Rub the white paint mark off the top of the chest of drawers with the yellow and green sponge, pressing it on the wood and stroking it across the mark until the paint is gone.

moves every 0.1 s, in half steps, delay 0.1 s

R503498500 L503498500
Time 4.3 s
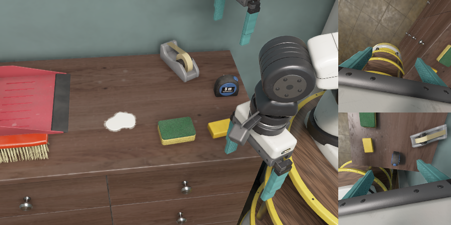C547 R549641453500600500452500588110e636560441 L550654352500600500452500588110e635566348

R494504488500502500500
R481514472500504500500
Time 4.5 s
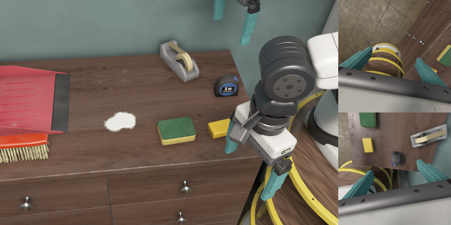C547 R549641452500600500452500588110e635560441 L550654352500600500452500588110e635566348

R465526453500508500500
R451538438500510500500
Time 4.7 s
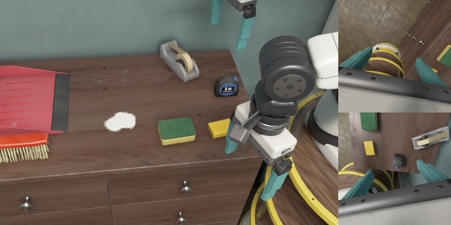C547 R545644447500600500455500589110e631560441 L550654352500600500452500588110e635566348

R446546430500510500500
R446550430499512502500
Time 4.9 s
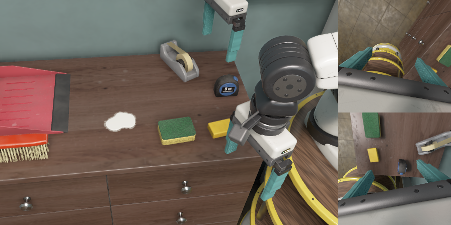C547 R538650439501600500458500591110e623561440 L549654352500600500452500588110e635566348

R447552433500512503500
R450558435500512503500
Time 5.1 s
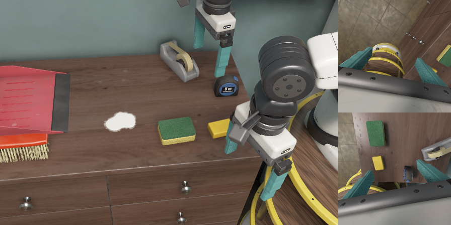C547 R532656432500600501463500593110e616561440 L550654352500600500452500588110e635566348

R453564438499512502500
R454568443499510502500
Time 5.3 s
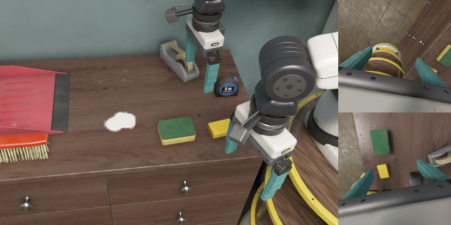C547 R526663425500600500467500594110e607563439 L550654352500600500452500588110e635566348

R458574448499510502500
R465580453499512502500
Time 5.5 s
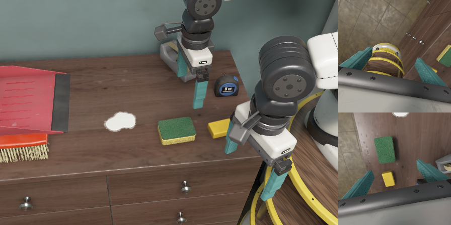C547 R521671419500600500471500596110e599565437 L549654352500600500452500588110e636566348

R475574463499510502500
R483558476499508502500
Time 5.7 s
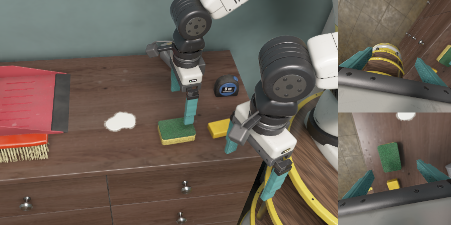C547 R518680415500600500475500597110e592568435 L549654352500600500452500588110e636566348

R492534487
hold
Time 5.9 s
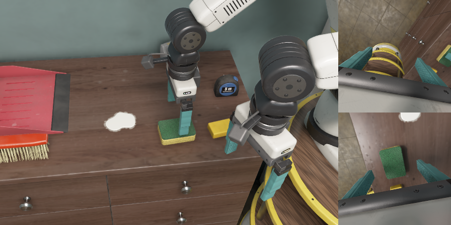C547 R516685413500600500477500597110e588569434 L549654352500600500452500588110e636566348

R503500500
hold
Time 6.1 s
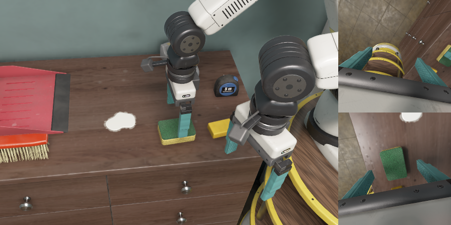C547 R517685413500600500477500597110e588569434 L550654352500600500452500588110e636566348

hold
hold
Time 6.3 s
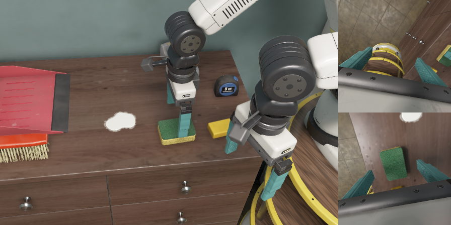C547 R516685413500600500477500597110e588569434 L550654352500600500452500588110e636566348

R503496500
hold
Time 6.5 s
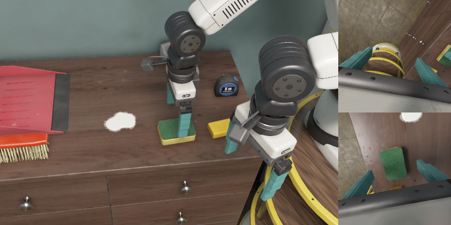C547 R517685413500600500477500597110e589569434 L550654352500600500452500588110e636566348

R504496501
hold
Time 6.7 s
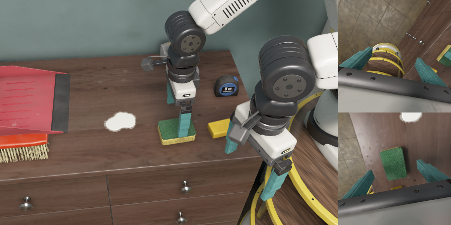C547 R517684413500600500477500597110e589569434 L550654352500600500452500588110e636566348

R503498500
hold
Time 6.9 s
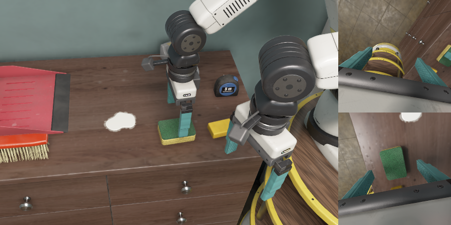C547 R517684413500600500477500597110e589569434 L550654352500600500452500588110e636566348

R504506498500500500483
R504536498
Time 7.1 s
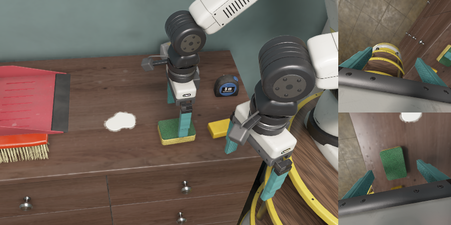C547 R517685413500600500477500597110e588569434 L550654352500600500452500588110e636566348

R504564498
R503562500
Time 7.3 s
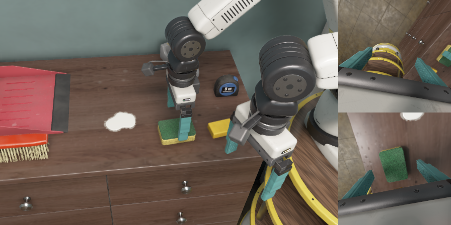C547 R517692413500600500477500597104e585571434 L550654352500600500452500588110e636566348

R504542501502498501500
R504518501
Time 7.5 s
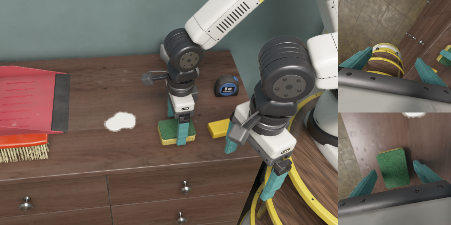C547 R517697413500600500476500597093e582573433 L549654352500600500452500588110e636566348

R503504500
hold
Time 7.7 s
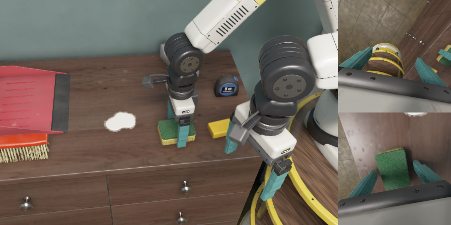C547 R517698413500600500476500597093e582573433 L550654352500600500452500588110e636566348

hold
hold
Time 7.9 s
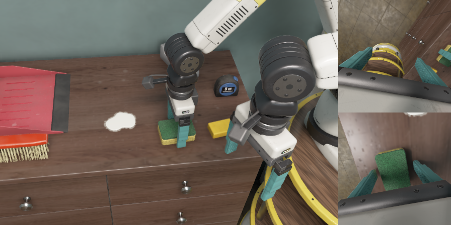C547 R517698413500600500476500597093e582573433 L550654352500600500452500588110e636566348

hold
R503498500500500500460
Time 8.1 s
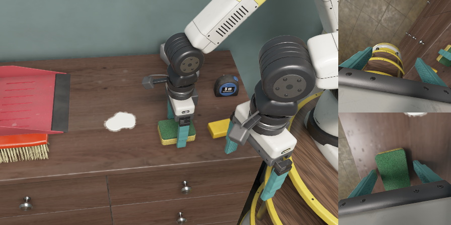C547 R517698413500600500476500597093e582573433 L550654352500600500452500588110e636566348

R503498500500500500460
R503498500500500500460
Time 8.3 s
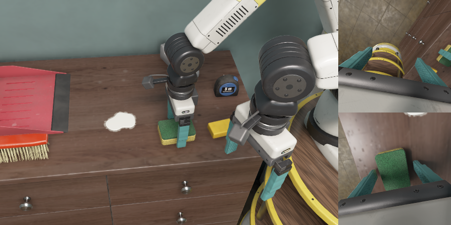C547 R517698413500600500476500597093e582573433 L550654352500600500452500588110e636566348

hold
hold
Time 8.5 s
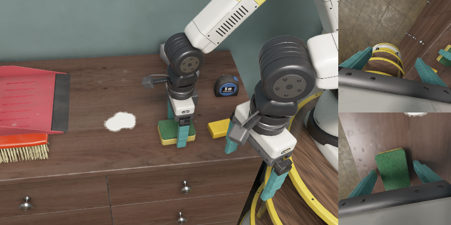C547 R517698413500600500476500597093e582573433 L550654352500600500452500588110e636566348

hold
hold
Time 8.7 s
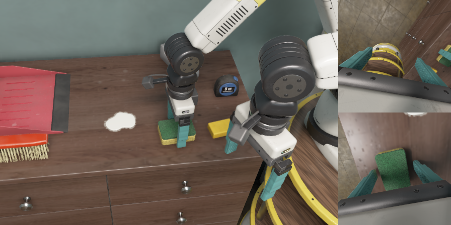C547 R517698413500600500476500597092e582573433 L550654352500600500452500588110e636566348

R503498500500500500460
R503498500500500500474
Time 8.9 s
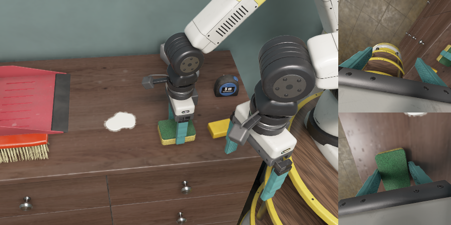C547 R517698413500600500476500597055e582573433 L550654352500600500452500588110e636566348

hold
hold
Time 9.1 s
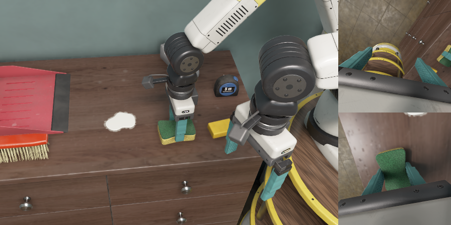C547 R517698413500600500476500597046e582573433 L550654352500600500452500588110e636566348

hold
R501496498
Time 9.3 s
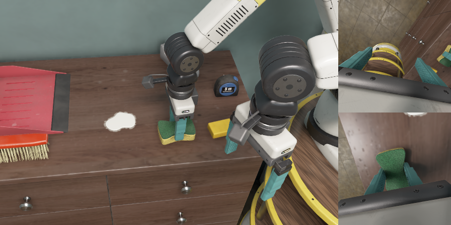C547 R517698413500600500476500597046e582573433 L550654352500600500452500588110e636566348

R494482501
R482468505
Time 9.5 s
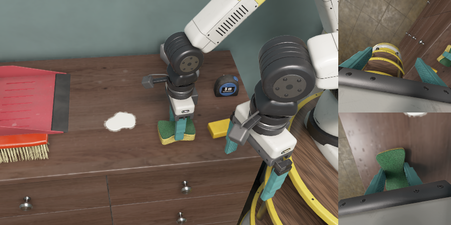C547 R516696413500600500476500597045e582573433 L549654352500600500452500588110e636566348

R451466514
R422474521
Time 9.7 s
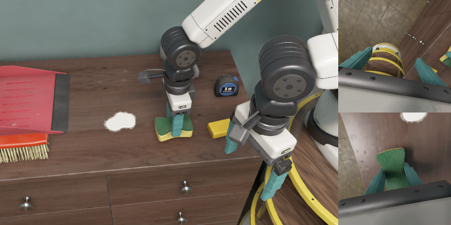C547 R511693414500600500476500597045e581573433 L550654352500600500452500588110e636566348

R407486525
R406496526
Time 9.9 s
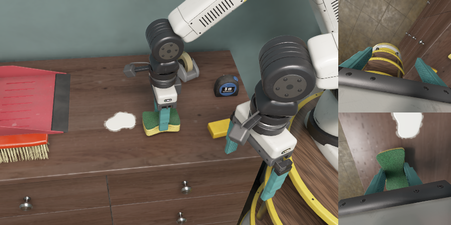C547 R501691417501600500476500597045e575578433 L549654352500600500452500588110e636566348

R406500526
R411506525
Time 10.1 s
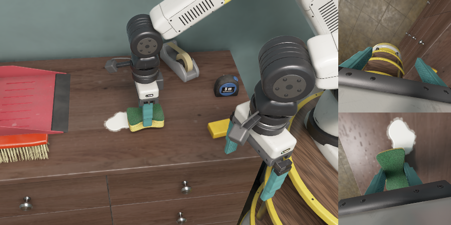C547 R490691420501600500476500597045e567583434 L549654352500600500452500588110e636566348

R428522518
R449534513
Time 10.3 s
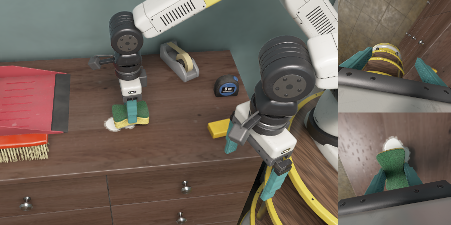C547 R481694422501600500476500597045e561589434 L549654352500600500452500588110e636566348

R473534508
R493526503
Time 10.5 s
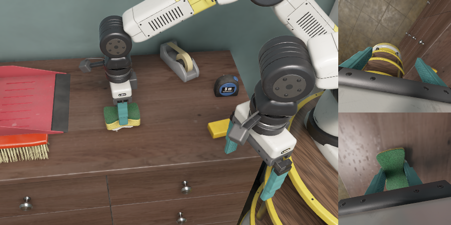C547 R478698423501600500476500597045e557593434 L549654352500600500452500588110e636566348

R500512500
hold
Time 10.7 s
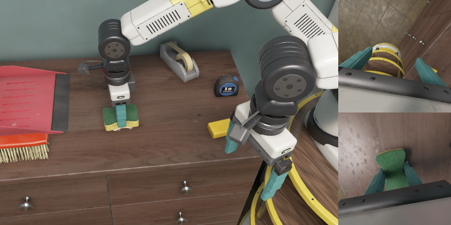C547 R477699424500600500476500597046e557594434 L550654352500600500452500588110e636566348

hold
hold
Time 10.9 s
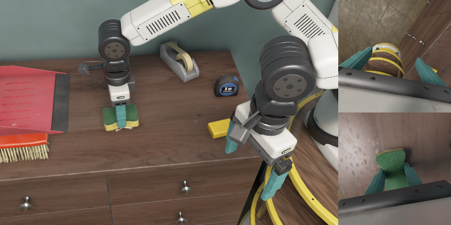C547 R477699424500600500476500597046e557594434 L550654352500600500452500588110e636566348

hold
hold
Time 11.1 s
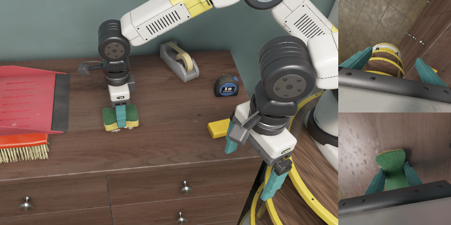C547 R477699424500600500476500597046e557594434 L550654352500600500452500588110e636566348

R504508512
R503510524
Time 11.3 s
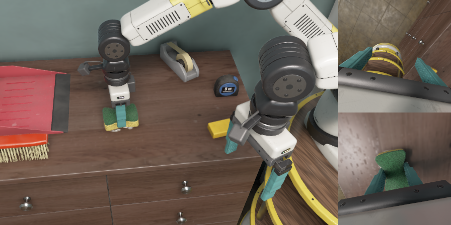C547 R477699424500600500476500597046e557594434 L550654352500600500452500588110e636566348

R498508523
R491508516
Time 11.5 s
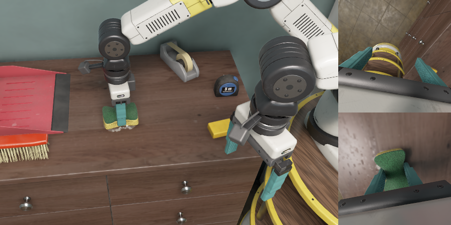C547 R477699426500600500476500597046e556594435 L550654352500600500452500588110e636566348

R490508497
R494506481
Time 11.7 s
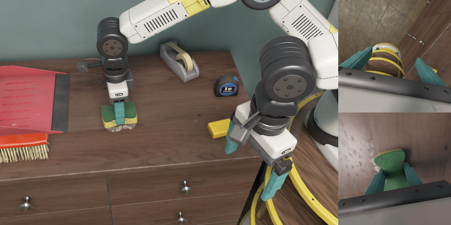C547 R475700426501600500476500597046e555596435 L550654352500600500452500588110e636566348

R501506467 L503500500
R510506458
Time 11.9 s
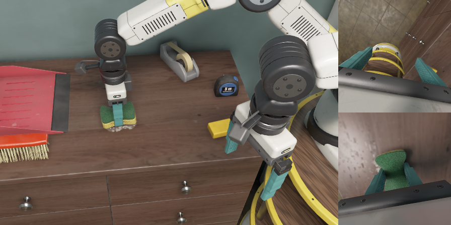C547 R475700424500600500476500597046e555596433 L549654352500600500452500588110e635566348

R520504458
R529504466e510488497
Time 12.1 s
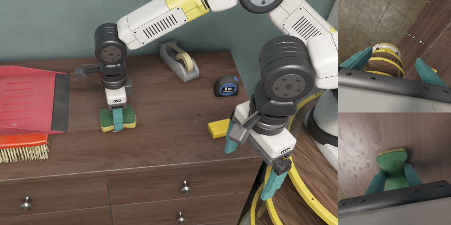C547 R476700420500600501476499597046e556595431 L549654352500600500452500588110e636566348

R531504488 L503498500
R529504511
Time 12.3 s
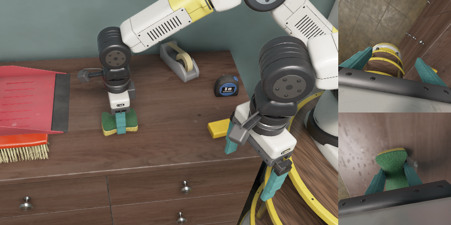C547 R478700418499600501476499597046e557593432 L549654352500600500452500587110e636566348

R519506533
R509506550
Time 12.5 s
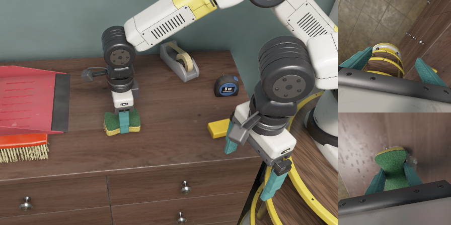C547 R480700421499600500476500597046e558592434 L549654352500600500452500587110e636566348

R494504557
R484504554
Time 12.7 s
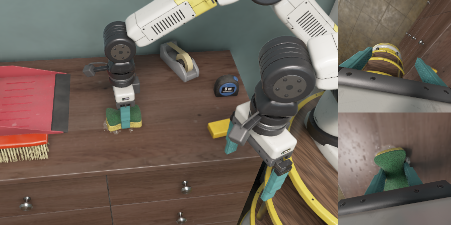C547 R479700426500600500476500597046e558593436 L550654352500600500452500588110e636566348

R476504537 L503500500
R474504516
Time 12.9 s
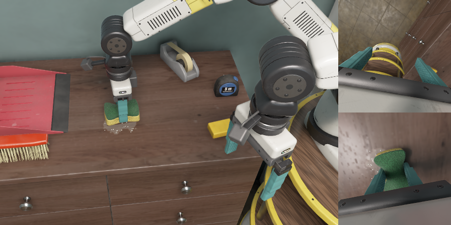C547 R476700431500600500476500597046e556595438 L550654352500600500452500588110e636566348

R479504485
R487504459
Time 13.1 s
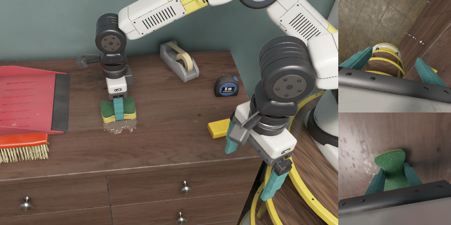C547 R474700430501600500476500597046e554597437 L550654352500600500452500588110e636566348

R502504438
R517504431
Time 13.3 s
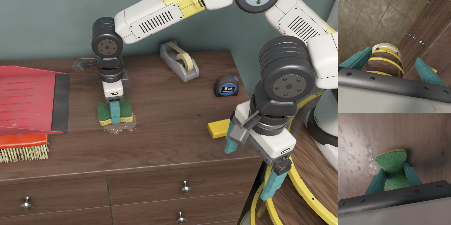C547 R473700424500600501476499597046e554597434 L549654352500600500452500588110e635566348

R530504433
R539504444
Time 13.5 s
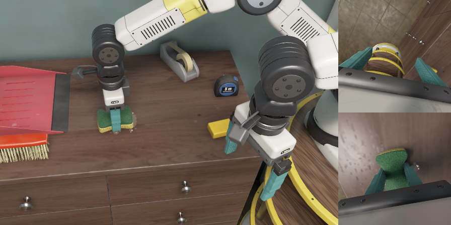C547 R475700418500600501476499597046e555595431 L549654352500600500452500588110e636566348

R542504471
R541504504
